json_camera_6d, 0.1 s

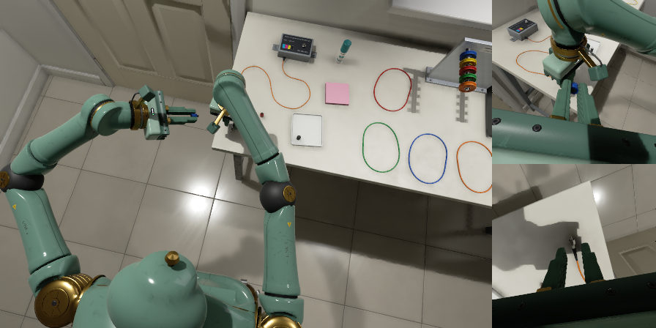R -43 -125 958, -1 28 96, -95 -32 8, 22. L -143 -125 804, 83 -8 55, 20 97 -16, 11. Camera 917, 1 -28 -96
{"right": {"position": [-0.043, -0.125, 0.958], "rotation": [-0.327, 0.905, -0.271, -0.945, -0.317, 0.079], "gripper": 0.022}, "left": {"position": [-0.143, -0.125, 0.804], "rotation": [0.523, -0.241, -0.818, 0.197, 0.968, -0.159], "gripper": 0.011}}

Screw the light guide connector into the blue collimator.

{"right": {"position": [-0.043, -0.122, 0.964], "rotation": [-0.328, 0.905, -0.271, -0.945, -0.319, 0.078], "gripper": 0.016}, "left": {"position": [-0.143, -0.125, 0.804], "rotation": [0.523, -0.241, -0.818, 0.197, 0.968, -0.159], "gripper": 0.000}}
